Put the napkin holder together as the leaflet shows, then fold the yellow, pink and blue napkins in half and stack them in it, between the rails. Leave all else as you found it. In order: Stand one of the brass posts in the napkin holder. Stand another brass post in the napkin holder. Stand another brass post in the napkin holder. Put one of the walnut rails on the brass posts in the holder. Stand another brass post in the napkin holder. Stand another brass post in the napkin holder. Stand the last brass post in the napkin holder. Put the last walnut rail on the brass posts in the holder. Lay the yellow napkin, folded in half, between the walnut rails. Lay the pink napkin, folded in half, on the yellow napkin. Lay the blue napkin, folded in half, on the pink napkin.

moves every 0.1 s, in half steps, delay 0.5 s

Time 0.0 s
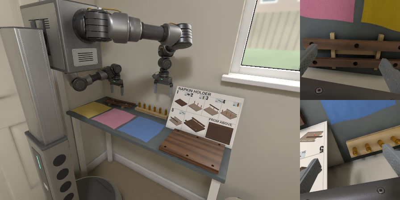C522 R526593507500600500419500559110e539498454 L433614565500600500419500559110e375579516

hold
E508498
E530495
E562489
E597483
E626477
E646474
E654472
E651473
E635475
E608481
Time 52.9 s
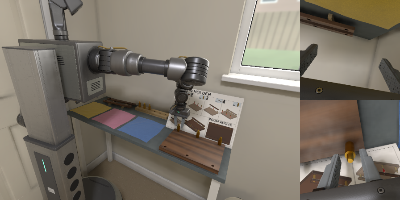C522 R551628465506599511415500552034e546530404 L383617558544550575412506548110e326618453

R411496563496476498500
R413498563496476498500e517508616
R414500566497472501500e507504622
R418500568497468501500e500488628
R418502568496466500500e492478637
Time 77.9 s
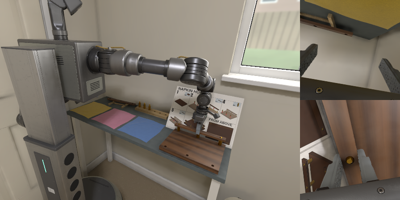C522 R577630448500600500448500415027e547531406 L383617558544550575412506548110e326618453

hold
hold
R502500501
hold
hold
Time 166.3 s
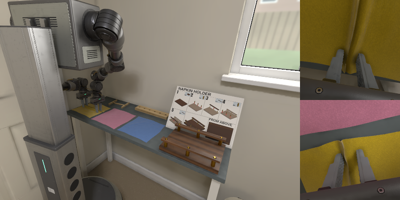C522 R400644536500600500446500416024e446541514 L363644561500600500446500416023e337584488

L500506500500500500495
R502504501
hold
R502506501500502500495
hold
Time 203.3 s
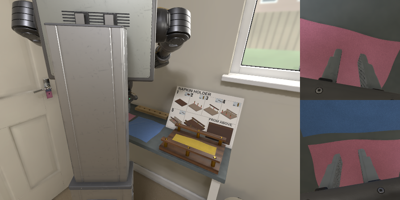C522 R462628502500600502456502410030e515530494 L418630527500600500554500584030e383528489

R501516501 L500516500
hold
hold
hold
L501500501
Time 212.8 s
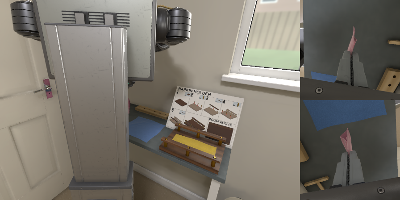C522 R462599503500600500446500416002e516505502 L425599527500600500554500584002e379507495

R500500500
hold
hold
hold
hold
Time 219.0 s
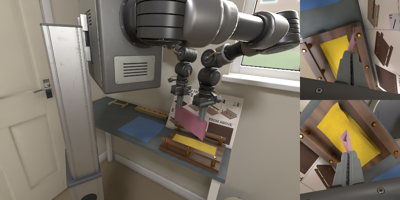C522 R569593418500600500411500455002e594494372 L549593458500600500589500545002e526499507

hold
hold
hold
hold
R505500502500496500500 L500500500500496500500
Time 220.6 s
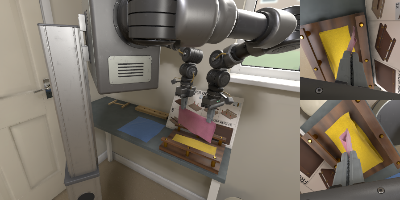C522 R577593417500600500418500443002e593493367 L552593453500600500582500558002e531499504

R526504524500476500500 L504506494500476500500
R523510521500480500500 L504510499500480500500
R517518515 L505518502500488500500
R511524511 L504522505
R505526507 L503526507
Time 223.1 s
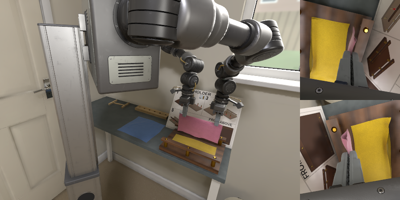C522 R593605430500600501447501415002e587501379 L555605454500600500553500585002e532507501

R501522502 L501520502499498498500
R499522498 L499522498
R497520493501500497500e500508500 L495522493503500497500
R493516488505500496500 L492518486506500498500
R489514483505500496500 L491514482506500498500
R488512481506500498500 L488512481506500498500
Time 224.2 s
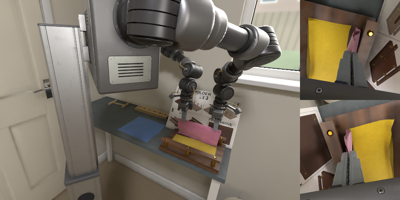C522 R592613428502600502447502415002e587505379 L554613452501600502553497585002e532513498

R490514480501500497500e505518479 L488512481504500499500
R489514483503500497500e505520474 L489514483
R489514483e505520474 L489514483503500497500
R489514483502500499500e505516474 L489514483
R489514483502500499500e504514481 L489514483
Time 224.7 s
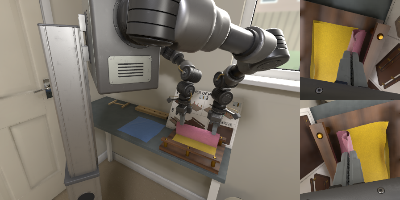C522 R588616424503600505447506415002e589507373 L551616448504600505553494585002e533516494

R489514483 L489514483502500499500
R489514483502500499500 L487516483
R489514483504500499500 L489514483504500499500
R489516483 L490516485
R489516483 L489516483e504510477
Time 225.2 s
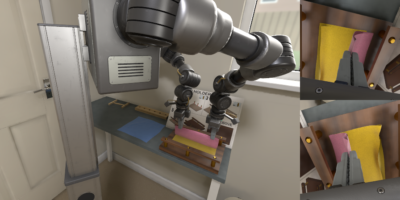C522 R586619419505600507447508416002e590512367 L548620443505600508553491585002e534520489

R490516485 L490516485
R490516485501500497500 L490516485502500499500
R490518485 L490516485
R490518485 L489516483501500497500
R490516485502500499500 L492516484
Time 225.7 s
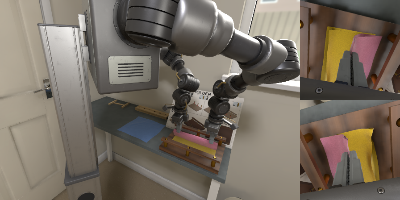C522 R583623415506599509447511416002e591514363 L546623439506599509553489584002e534524484

R489516483 L490518485
R489516483 L490518485502500499500
R492516486502500499500 L490516485
R491514488 L493512488502500499500
R494510490 L494510490
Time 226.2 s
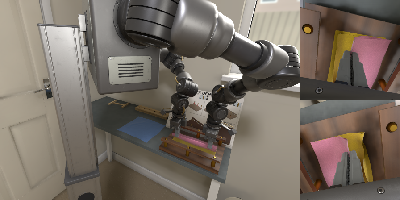C522 R581628411507599510447512416002e591518360 L543628435507599510553488584002e535527479

R495506493 L495506493
L497504497
hold
hold
R500500500
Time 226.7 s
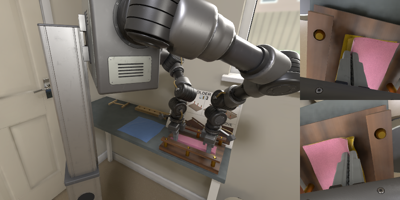C522 R579632407507599511447513416002e591521356 L541632431507599511552486584002e534531475

hold
R500500500500500500510 L500498500500500500510
R500500500500500500507 L500500500500500500507
hold
hold
R498500501500500500508 L500498500500500500508
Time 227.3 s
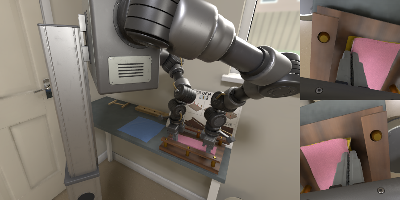C522 R578632406507599511447513416002e590522356 L540633430508599512552486584002e534532474

hold
hold
hold
hold
hold
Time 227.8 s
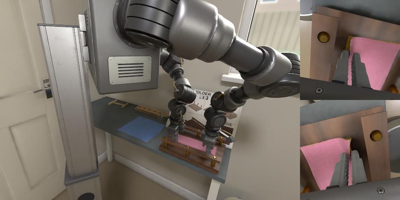C522 R578633406507599511447513416008e590522356 L540633430508599512552486584007e534532474

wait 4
R500496500 L500498500
R500492500 L500494500
R500488500 L500488500
R500482500 L498482501
R500476500502498499500 L498476501
R500472500 L498472501
R500472500e507474502 L500470500
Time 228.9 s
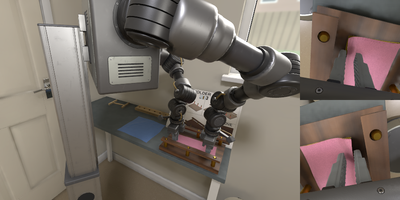C522 R578632406507599511447513416016e590522356 L540632430507599512552486584015e534532474

R500470500496500501500 L500468500499500503500
R498470501494500502500 L500468500497500503500
R499468503495500504500 L498470501495500504500
R500472500495500504514 L500472500495500504514e506476515
R500474500495500504500 L500472500495500504500e506476515
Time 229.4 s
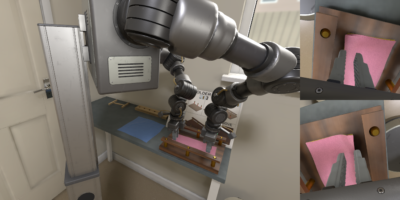C522 R578627406507599512448514416016e592518354 L540627430508599511552486584015e535529475

R499478498494500502500 L500478500e504482516
R498484501 L500484500496500501500e502486512
R501490502498500501500 L500490500e500494506
Le500498504
R500498500
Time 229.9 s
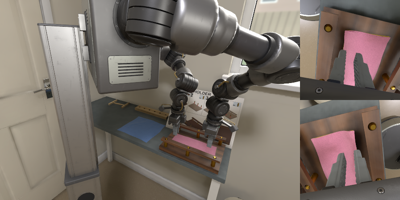C522 R578619407505600508448509415029e593511357 L540619430505600508553491584024e536522478

hold
hold
hold
B500500507
B500500519
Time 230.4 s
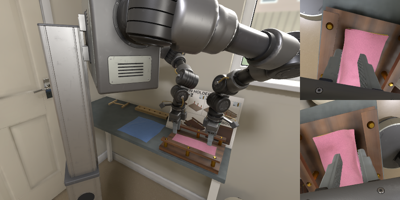C522 R578616407504600506447507415030e594509358 L540616430504600506553493585029e537521480

L498500501 B500500534
L497500503 B500500547
R497500505 B500500559
B500500568
L499500502 B500500573
B500500578
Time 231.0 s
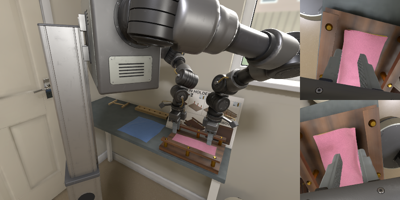C522 R577616410504600506450508414030e595509364 L539616432504600507550492586029e532521483

B500500579
B500500580
B500500575
B500500569
B500500559
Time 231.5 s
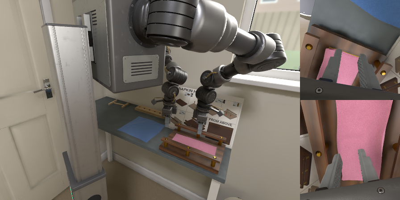C522 R570616433502600507468507405030e597509389 L528616447502600507532493594029e514521495

B500500548
B500500536
B500500521
R502500499 L502500499
R503500497
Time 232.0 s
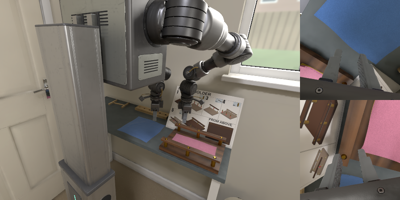C522 R554616461501600507495507400030e592509426 L510616464500600507506493600029e483521506

hold
hold
hold
hold
R492500500500504500500 L492500506500504500500
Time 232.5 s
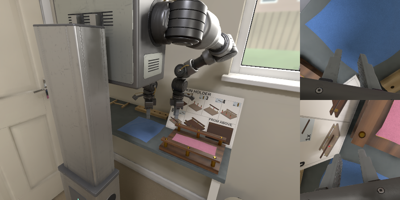C522 R546616471500600507506507400030e587509440 L501616469500600507494493600029e470521507

R482500498500510500500 L487500511498510500500
R470502495498518501500 L476502521498518500500
R460502496498524501500 L468502529498522501500
R450502496496528501500 L458502537498528501500
R442502494496530501500 L455502540496532501500
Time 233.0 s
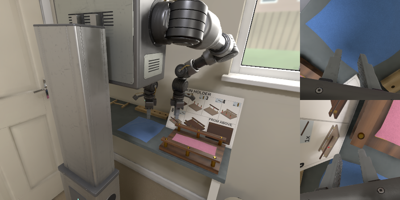C522 R546616471500600507506507400030e587509440 L502616468500600507494493600029e470521507

R442504492496532501500 L452504542496532501500
R440502491496534501500 L454504542496532501500
R440502491496534501500 L455504540496532501500e444482533
R442502492498534501500 L455504540496534501500
R446506493498532501500 L455506540496534501500
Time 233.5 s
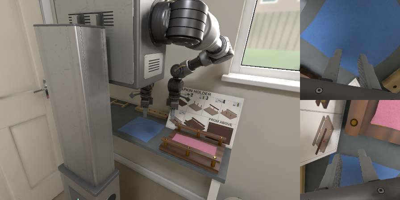C522 R538617470500600506490506401030e583512443 L496617474500600506510494599029e463520513

R448512495496530501500 L456510536496532501500
R453526499496524501500e453526515 L461526531498524501500
R463542501498514500500 L469542525500514500500
R474552504500506500500 L477552519500506500500
R482552506 L485552511
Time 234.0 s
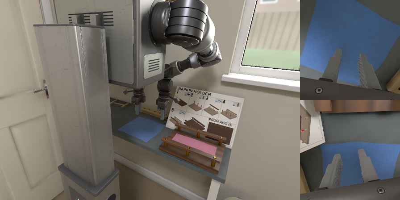C522 R523618468500600502462502408030e573518448 L484618485501600502538498592029e448516522

R492542506 L490542506
R495528505 L493528504
R498514501 L497514503
hold
L500500498
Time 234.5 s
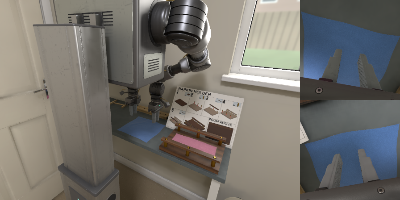C522 R512627468500600500446500416030e561527450 L475627492500600500554500584029e436521524

R500500500
hold
hold
R500506500 L500506500
R500514498 L500514498
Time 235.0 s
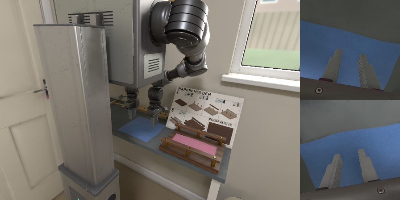C522 R511632469500600500446500416030e559530450 L473632493500600500554500584029e435524523

R499522498500502500500 L500522498
R499526498 L500526498e506514493
R500528498 L500528500500502500500
R500528498 L500528500
R500526498 L502524499
R500520498 L500520498e494520492
Le493514494
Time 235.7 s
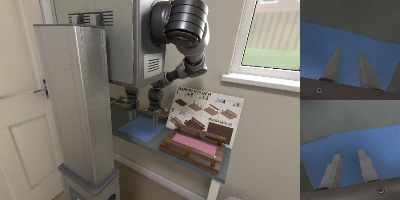C522 R511634469500600500446500416030e559532449 L474634493500600500554500584029e435526522

L500504500
R498500500
hold
hold
R500502500 L500502500
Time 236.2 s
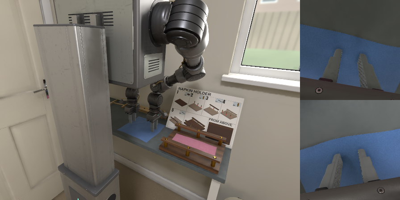C522 R512641468500600500445500416030e557536447 L474641493500600500555500583029e436530520

R500506500500502500500 L500506500
R500510500 L500510500
R500510500 L500510500
R500508500 L500508500
hold
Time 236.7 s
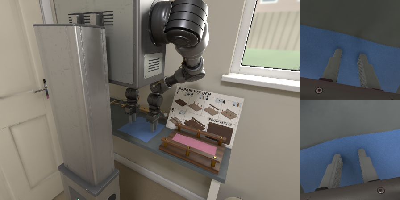C522 R511641468500600500445500416030e557536447 L474641493500600500555500584029e436531520

hold
hold
R500502498 L500502500
R502504499 L500504500
R502506500
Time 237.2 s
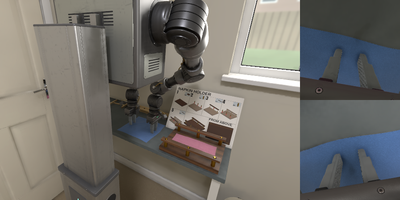C522 R511644468500600500445500417030e556538447 L474643493500600500555500584029e436532519

R500504500 L498504500
R500506500 L500506500
L500506500
R500506500500500500493 L500506500500500500493
hold
R500504500
hold
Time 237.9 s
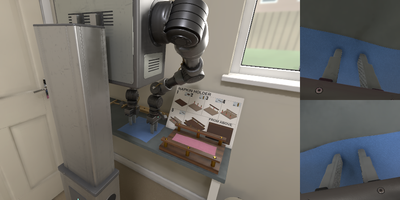C522 R511644468500600500445500417030e556538446 L474644493500600500555500584029e436533519

R500504500500500500495 L500504502500500500495
hold
R500506502
hold
R500504500500500500494 L500504500500500500494
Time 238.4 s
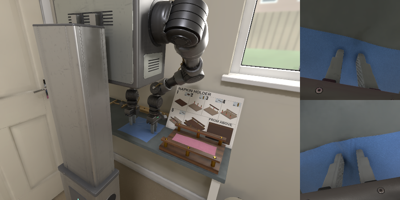C522 R511644468500600500445500417023e556538446 L474644493500600500555500584023e436533519

hold
L500506502
R502506500
R502506500500500500493 L500504502500500500493
R502506500500500500493 L500504502500500500493
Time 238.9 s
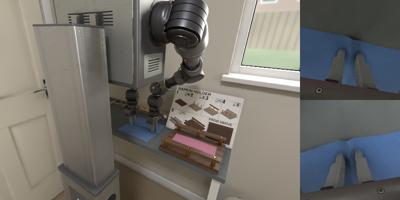C522 R511644468500600500445500417014e555538447 L474644493500600500555500584014e436533519

R502504500500500500495 L500504502500500500495
L500506502
R500506500
hold
L500504502
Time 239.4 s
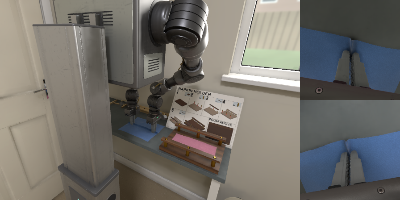C522 R511644468500600500445500417004e556538446 L474644493500600500555500583004e436533519

hold
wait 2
R500500500 L500498502
R500492500 L500492502
R501484502 L500484502
R502478500 L500480500
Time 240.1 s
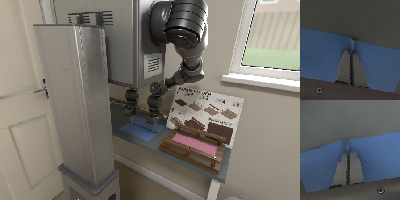C522 R511644468500600500445500417002e556538446 L474644493500600500555500583002e436533519

R500476500 L500476500
R498474500 L500474500500500502500
R500472500 L500470500
R500466500 L500466500
R500458500 L500460500
R500454500 L500456500
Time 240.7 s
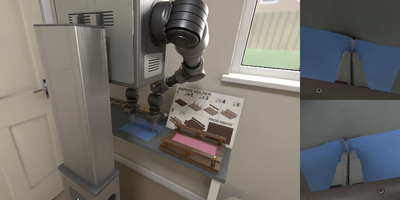C522 R511641468500600500445500417002e557537447 L474641493500600500555500584002e435531520

R500454498 L500454498
R500454500 L502452500e503464513
R500454500 L502452500e503462513
R500452500 L500452500e501464513
R500452500e509464513 L500452500e501466511
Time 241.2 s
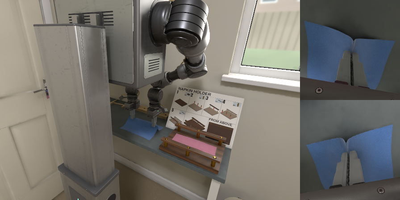C522 R511632468500600500445500417002e559532448 L474632493500600500555500583002e435526522

R502452500e510464511 L500454500e502466509
R506454501e513464507 L508454500e506466508
R514458501 L515458500500498500500e511470505
R524462502500498500500 L523462500e518472502
R530462503e527456501 L529462501500496500500e523470500
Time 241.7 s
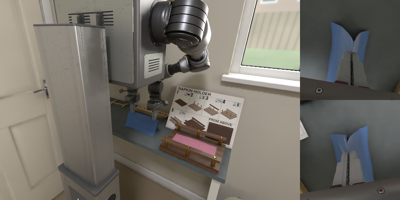C522 R511620468500600500445500417002e562525450 L474620493500600500555500583002e435518526

R534466504500496500500e524448502 L533466500
R536466505e525450500 L533466500
R534468502500496500500e529464493 L531468501500498500500
R532466502e530470489 L531466501500496500500
R534468504500498500500e528472488 L531468500
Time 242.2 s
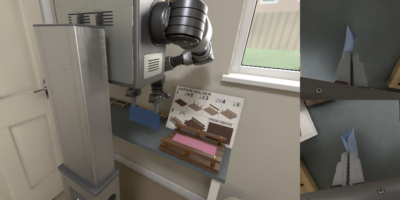C522 R515609469500600500445500416002e566516452 L477609493500600500554500584002e437510527

R534468504500498500500e528468488 L533468500500496500500
R532470504500496500500 L531470500
R528472503 L527474501
R520480501 L518480501500498500500
R514486501 L512486501
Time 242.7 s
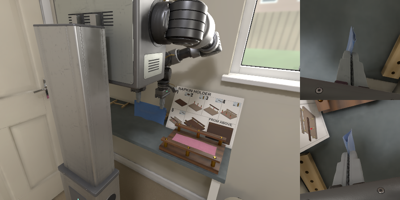C522 R523601470500600500448500415002e573506451 L485601493500600500552500586002e443503527

R508494502 L506492500
R502498500
hold
R500500500500498500500
R500500500
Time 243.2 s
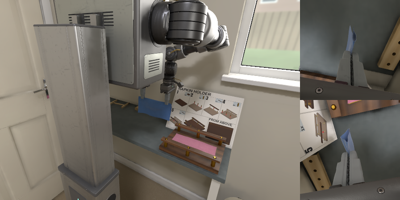C522 R530594470500600500449500414002e579499448 L492594493500600500550500587002e448498525

hold
hold
hold
hold
hold
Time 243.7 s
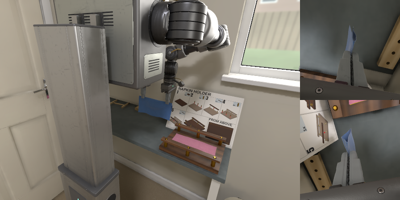C522 R531594471500600500450500413002e580498448 L492594493500600500550500587002e449497525

hold
hold
hold
hold
B500500495
